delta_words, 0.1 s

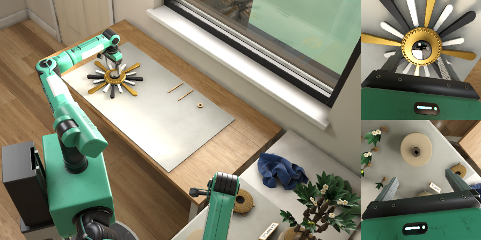R 199 1207 619, 1 100 1, -8 -1 100, 110. L -280 1442 1620, 1 100 0, -71 0 71, 85. Base. Camera 2317, 5 75 66, 100 -6 0

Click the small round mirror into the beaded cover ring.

R right 0 tipaway 0 L left 1 up 39 near 18 tipaway 0 B500500500
